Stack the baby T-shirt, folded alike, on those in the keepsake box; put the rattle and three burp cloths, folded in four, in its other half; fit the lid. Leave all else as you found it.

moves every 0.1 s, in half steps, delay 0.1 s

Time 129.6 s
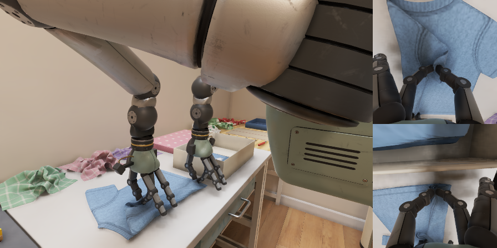C512 R511582420500600500583500444000t500491646i523590639m500508648r477591639e551470467 L470582383500600500417500556000t500510646i523405636m500493648r477406636e447471325

Ri500494503
Ri500494503 Li500504503r500506503
Ri500494503r500496502 Li500505503r500507504
Ri500494503r500494503 L502498500i500503502r500507504
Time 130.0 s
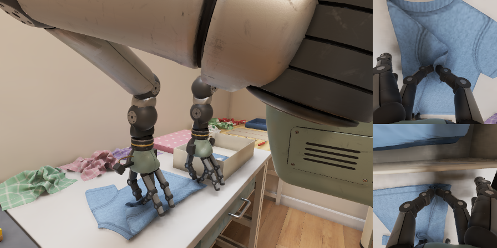C512 R511582420500600500583500444000t500491646i523583642m500508648r477586641e551470467 L470582383500600500417500556000t500510646i523411640m500493648r477413641e447471325

Li500501500r500506503e504492504
Rr500495502 Li500501500
Rr500496502
Li500503502r500502500
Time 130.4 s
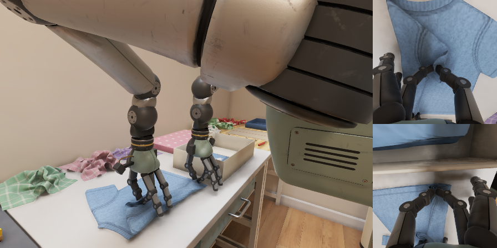C512 R511582420500600500583500444000t500491646i523578645m500508648r477580644e551471467 L470582384500600500417500556000t500510646i523415642m500493648r477421645e447470325

Li500504502
hold
Li500501500
Li500502500
L498494498i500502501
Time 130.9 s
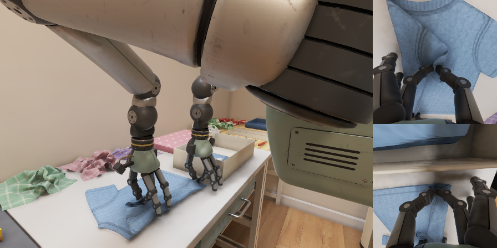C512 R511582420500600500583500444000t500491646i523578645m500508648r477578645e551471467 L470582383500600500417500556000t500510646i523419644m500493648r477423645e447470325

L496490500i500503501
R500496498 L492484499
R500494498 L488478499
R500494500 L488474499
